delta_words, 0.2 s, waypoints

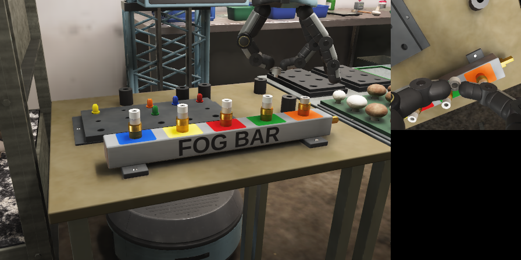R 157 162 689, 0 100 0, 98 0 -19, 9, tips 0 -19 158, 30 100 174, 0 14 160, -30 100 173. Camera 293, 0 39 92, 100 0 0

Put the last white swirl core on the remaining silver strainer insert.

R right 38 down 1 near 27 tipaway 0 close 9t500504498i500500500m500495497r500500500
